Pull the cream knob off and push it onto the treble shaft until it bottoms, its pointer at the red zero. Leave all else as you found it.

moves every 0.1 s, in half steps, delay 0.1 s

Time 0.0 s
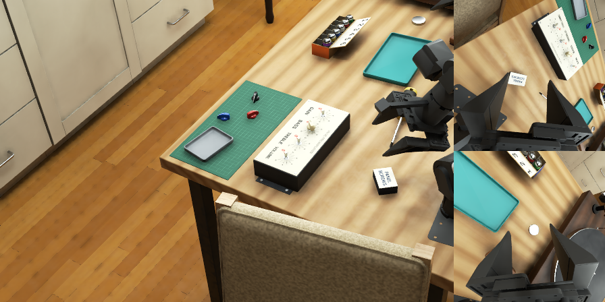C542 R603768679444579524476456587075 L553759534452585522479464591075

hold
L498496518512496496500
L495488545530488487494
L487486569548472472500
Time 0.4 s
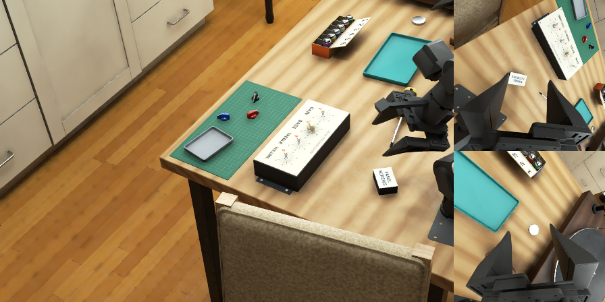C542 R603768679444579524476456587075 L553759534452585522479464591075

L474486588561452458492
L455484605570428444500
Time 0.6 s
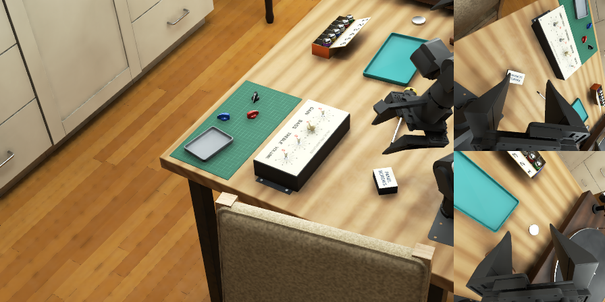C542 R603768679444579524476456587075 L552760537455586524473461588063

L440484619577410429494
L425494631579396417500
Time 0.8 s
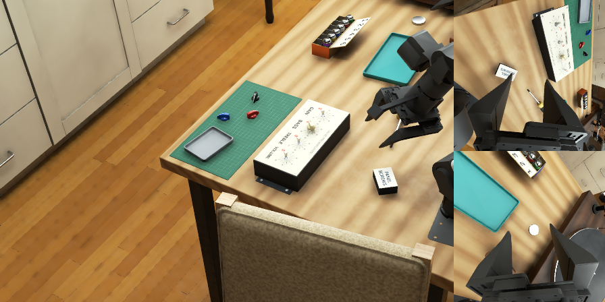C542 R603768679444579524476456587075 L550760541461588528456455578057

L415502642580384409493
L403512646579382407500
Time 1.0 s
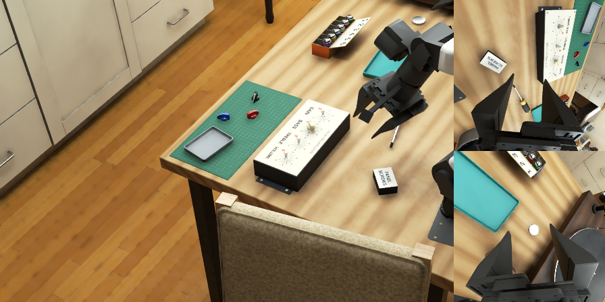C542 R603768679444579524476456587075 L544760548468589532433455560050

L395522646573384407493
L396528629564392414500
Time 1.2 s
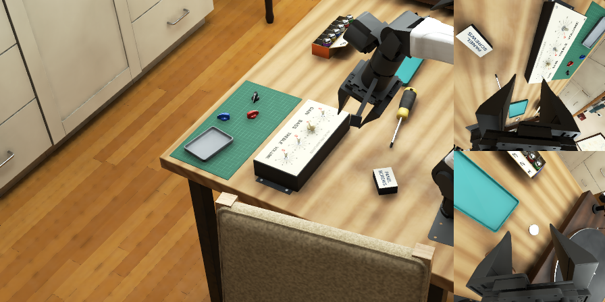C542 R603768679444579524476456587075 L537761556477590538414463535043

L403526608554406423496
L418524584544424439500
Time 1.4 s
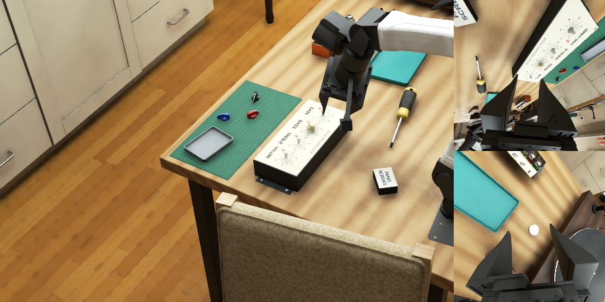C542 R603768679444579524476456587075 L530764563483588544403477509039

L438520563533442452500
L456514546524458466500
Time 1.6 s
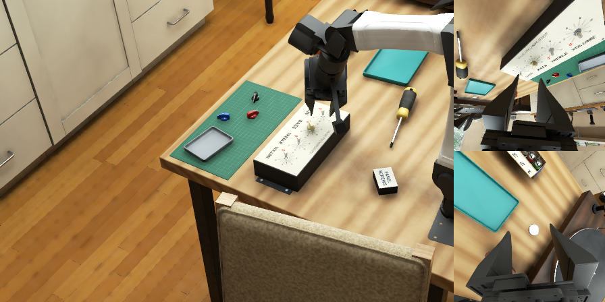C542 R603768679444579524476456587075 L524766568487586549401491491038

L470504532
L479498524513482486500
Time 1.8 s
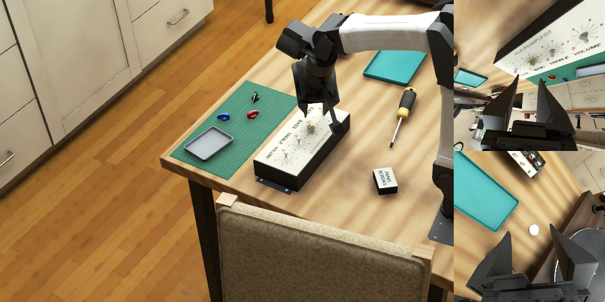C542 R603768679444579524476456587075 L521768570489585551402499481038

hold
hold
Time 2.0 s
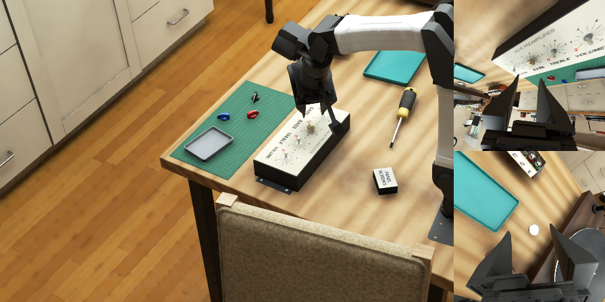C542 R603768679444579524476456587075 L520769572490584553403503478038

hold
L488498511504498499497
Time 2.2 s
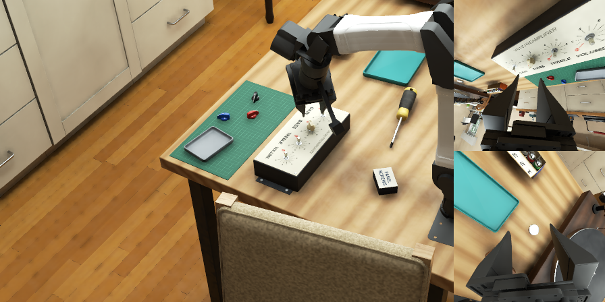C542 R603768679444579524476456587075 L520768572490584553403504476038

L485508512501496503500
L485518514501496504496
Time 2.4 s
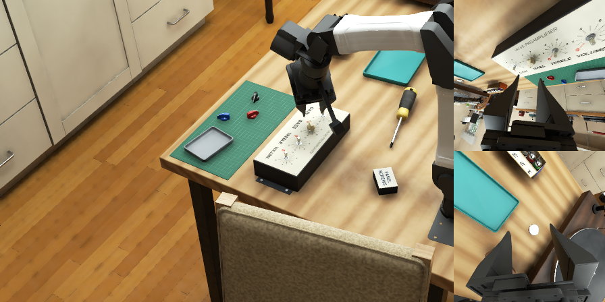C542 R603768679444579524476456587075 L520768572491584554403504476035

L483526518
L485536520
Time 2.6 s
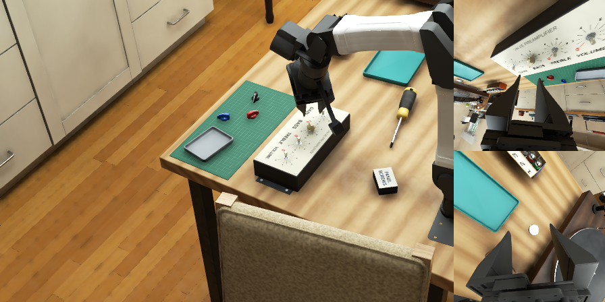C542 R603768679444579524476456587075 L520768573490583554403504476033

L489548519
L496558518496498501496
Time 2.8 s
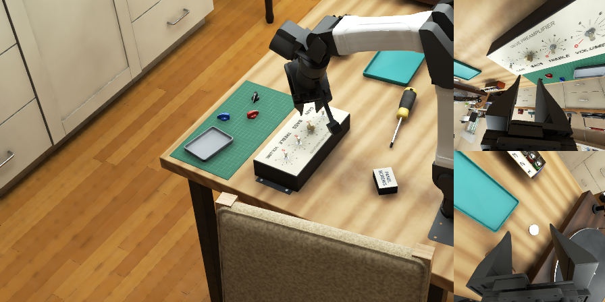C542 R603768679444579524476456587075 L519769574488583555403502476033

L501562511494498498500
L505562504494498498500
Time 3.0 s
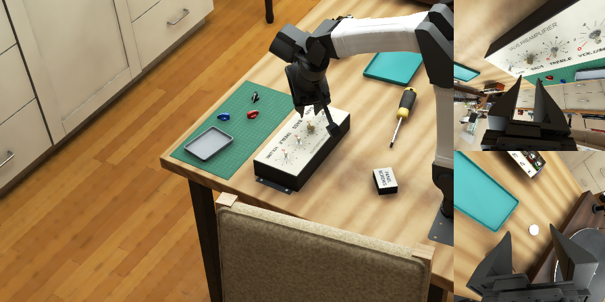C542 R603768679444579524476456587075 L519772575488583554403502476029

L504554499495498496500
L505546498495498496500
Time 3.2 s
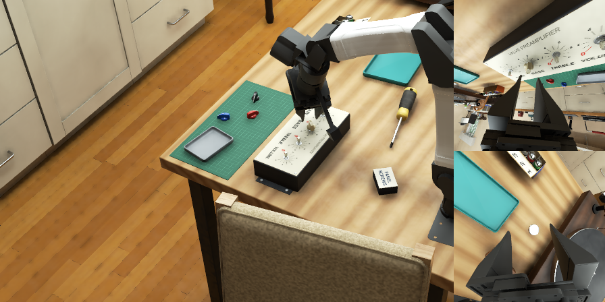C542 R603768679444579524476456587075 L519775575489584554403502476029

L504536499
L502526501497498497497
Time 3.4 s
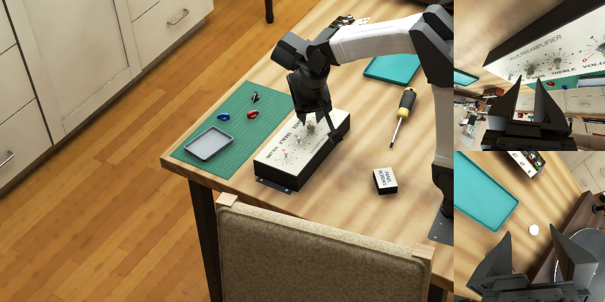C542 R603768679444579524476456587075 L520777575489584553403503476029

hold
hold
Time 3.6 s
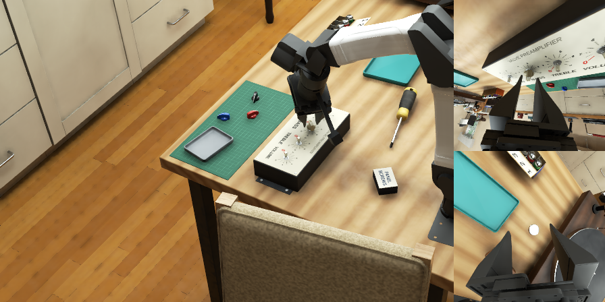C542 R603768679444579524476456587075 L520778575489584553403503475026

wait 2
L504516506499502497500
L507516511501506498490
L508514513
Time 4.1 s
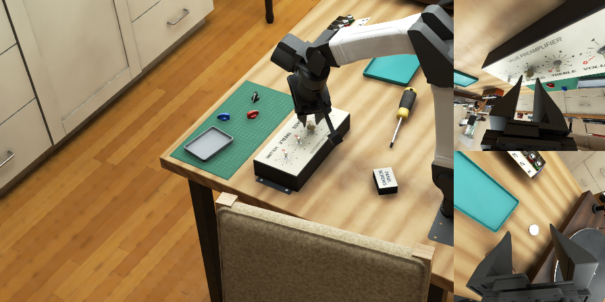C542 R603768679444579524476456587075 L520778575489584553403503475026

hold
L507514511501506498500
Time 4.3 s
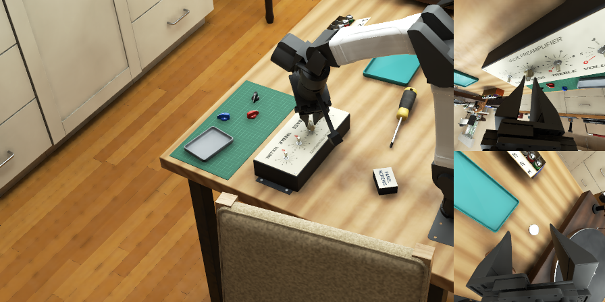C542 R603768679444579524476456587075 L520778575489584553403503476016

hold
hold
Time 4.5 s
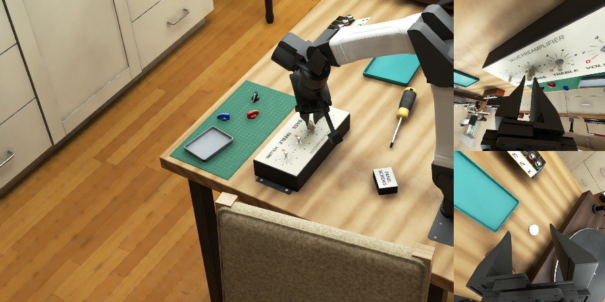C542 R603768679444579524476456587075 L520778576490584553403503477016

L504516506501504498484
hold
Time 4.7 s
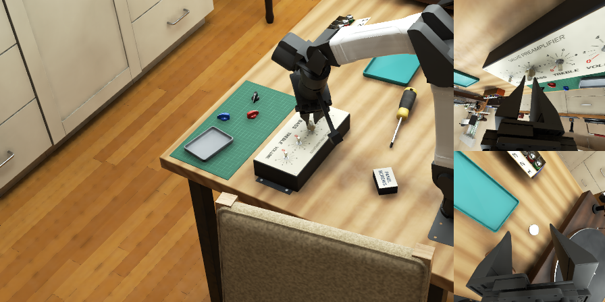C542 R603768679444579524476456587075 L520778576490584553403503477016

hold
hold
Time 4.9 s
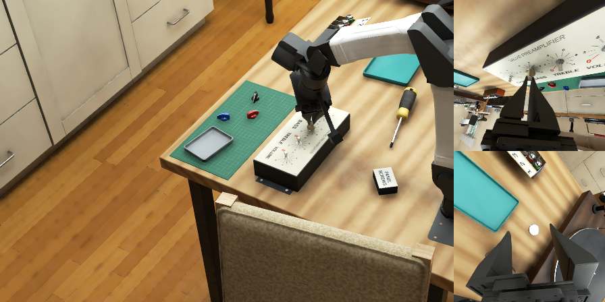C542 R603768679444579524476456587075 L520778575490584553403503476008

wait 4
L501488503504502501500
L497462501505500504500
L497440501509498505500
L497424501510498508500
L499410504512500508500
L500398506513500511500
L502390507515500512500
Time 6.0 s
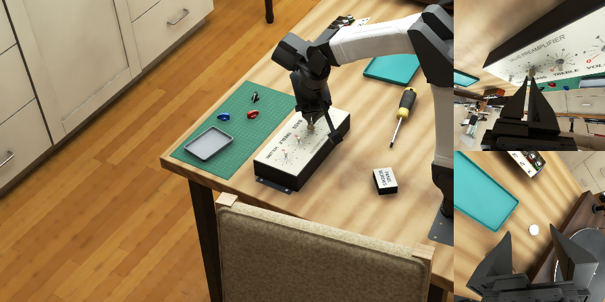C542 R603768679444579524476456587075 L520777575489584553403503476008

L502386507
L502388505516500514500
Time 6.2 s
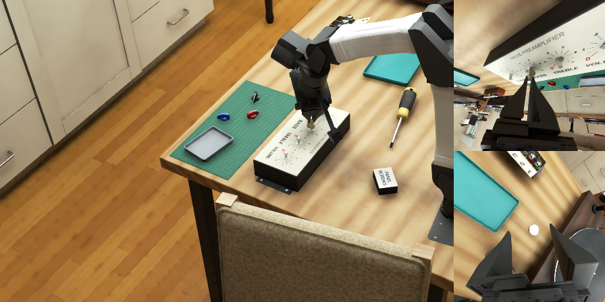C542 R603768679444579524476456587075 L520775575489584554403503476008

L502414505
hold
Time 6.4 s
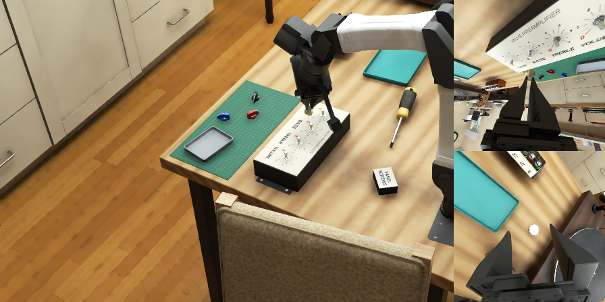C542 R603768679444579524476456587075 L519765576484580558403497476008

hold
hold
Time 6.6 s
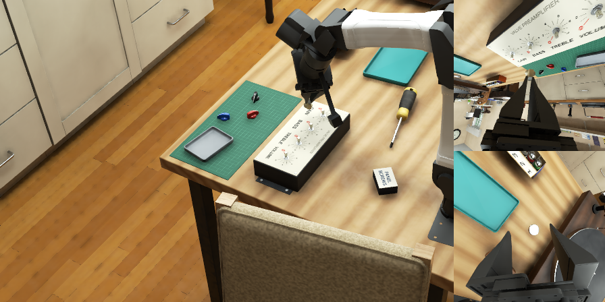C542 R603768679444579524476456587075 L519763576483579559403497477008

hold
hold
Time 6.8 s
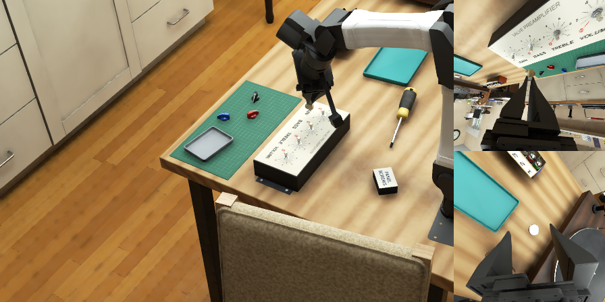C542 R603768679444579524476456587075 L519763576484580558403498477007

hold
L499496496503506499500
L493502489501510498500
L480508478501512498500
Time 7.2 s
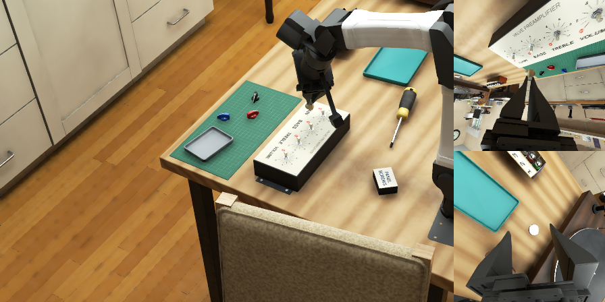C542 R603768679444579524476456587075 L520763576484580558403498477007

L466512465
L451518458500506500500
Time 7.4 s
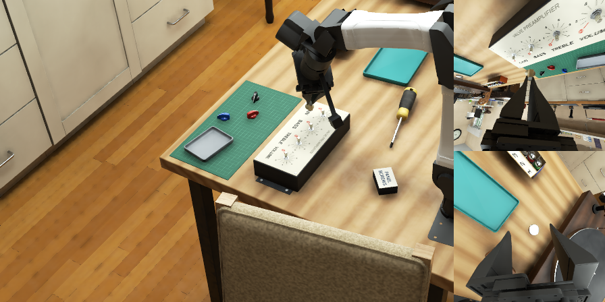C542 R603768679444579524476456587075 L519763575485580559402498478007

L444526455
L451544458501500498500
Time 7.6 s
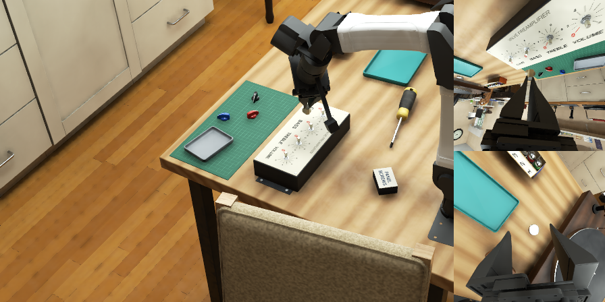C542 R603768679444579524476456587075 L517764572486580558402498479007

L464556462499500496500
L480548472501500498500
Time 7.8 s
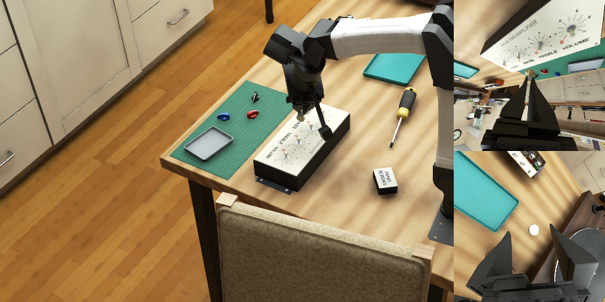C542 R603768679444579524476456587075 L513766568485580558403498478007

L493536483
L501536490501502496500
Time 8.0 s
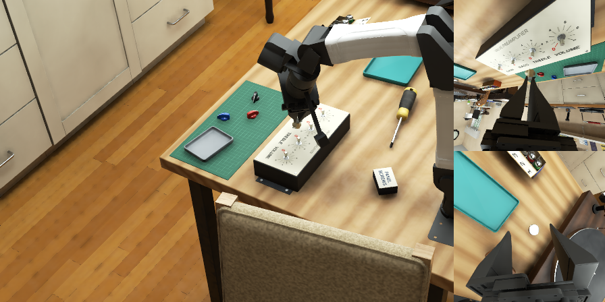C542 R603768679444579524476456587075 L511769566485581557403498477007

L503536497500502494500
L498528499
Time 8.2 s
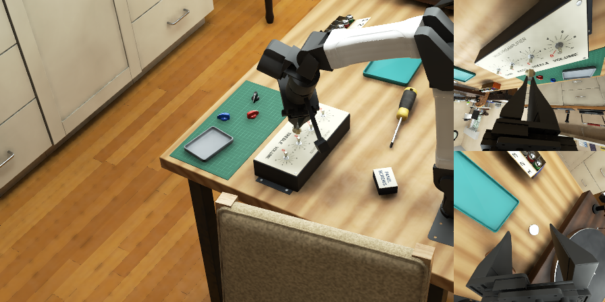C542 R603768679444579524476456587075 L511771565486581557403499476007

L497526501
hold
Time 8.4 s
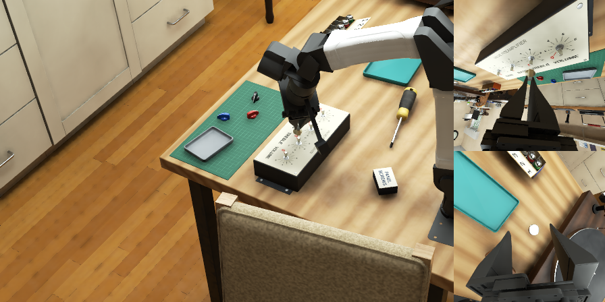C542 R603768679444579524476456587075 L511772565486581557403499477007

hold
L503522492500500494500
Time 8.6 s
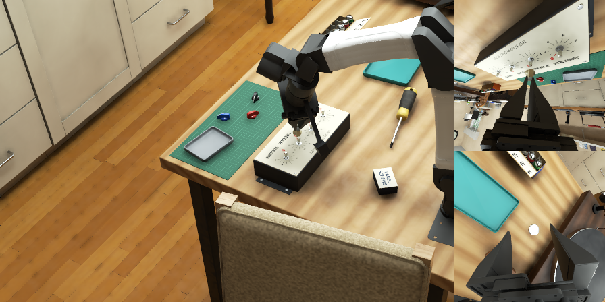C542 R603768679444579524476456587075 L511773565486581557403500477007

L505524487498498493500
L505528485497496490500
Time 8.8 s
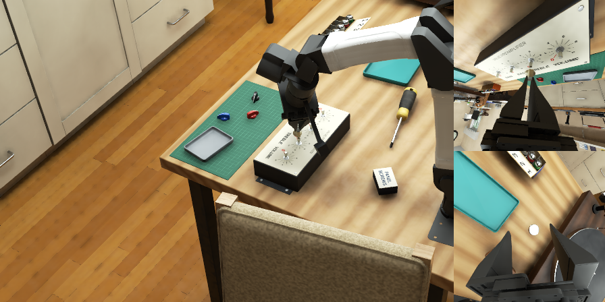C542 R603768679444579524476456587075 L511773565487581557403500477007

L506530487
L508536490496498488500
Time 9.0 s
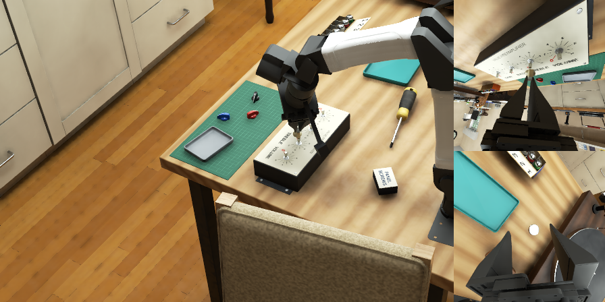C542 R603768679444579524476456587075 L511774564486582556403501476007

L511540491494498485500
L517548487491498482500
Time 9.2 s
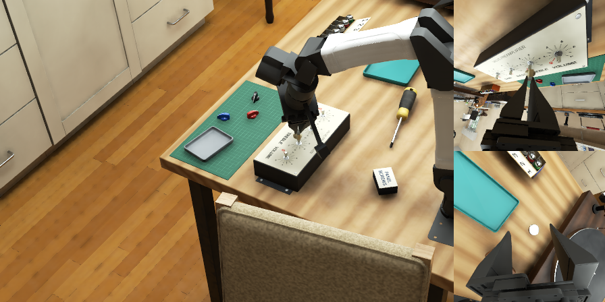C542 R603768679444579524476456587075 L511774563487582556403501475007

L523550483489498482500
L524550481489498482500
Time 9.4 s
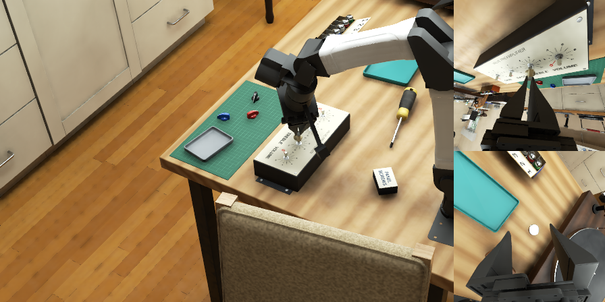C542 R603768679444579524476456587075 L511775563488582556403502475007

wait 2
L541538478489498477500
L557530475488500475500
L568532475487500470500
L577534474486500468500
L580536471486498466500
hold
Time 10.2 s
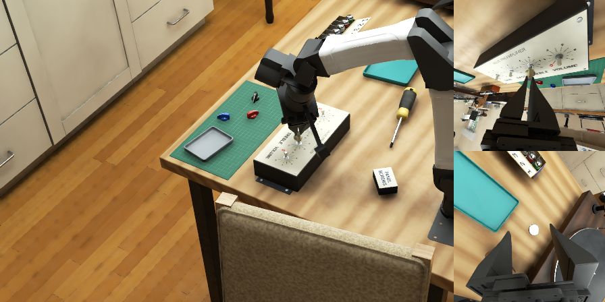C542 R603768679444579524476456587075 L512775563489582555403503476007

L558532473488498475500
L539528478489498482500
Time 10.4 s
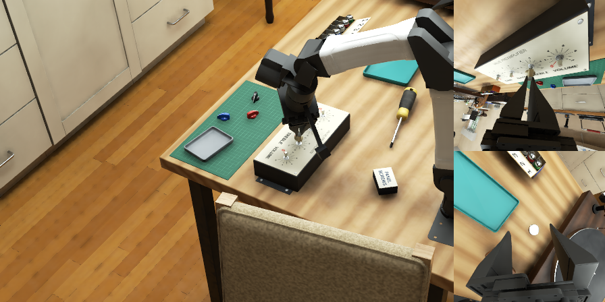C542 R603768679444579524476456587075 L512776563489583555403503476007

L535526478489498483500
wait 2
L525532488490502486500
L517540493489506490500
L527556484482504483500
L541574472477500475500
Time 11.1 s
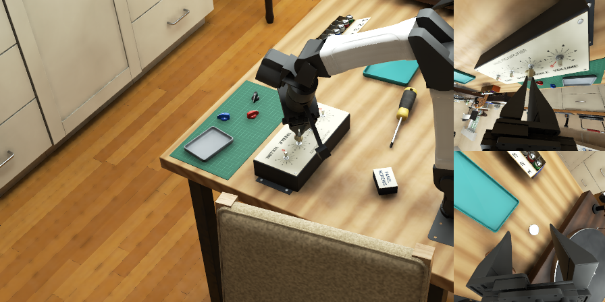C542 R603768679444579524476456587075 L512776564488582556403502476007

L557590458469498466500
L571602446465498460500
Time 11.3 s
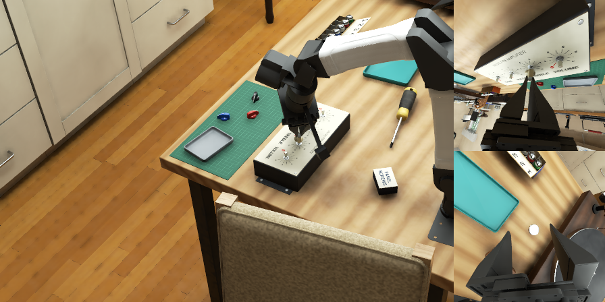C542 R603768679444579524476456587075 L512777564489583555403503477007

L586612435459498452500
L599622426455496446500
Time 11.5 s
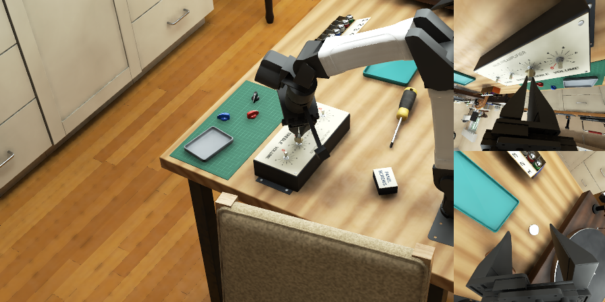C542 R603768679444579524476456587075 L512778563489583554403503476007

L611630418450496443500
L620636410446496437500
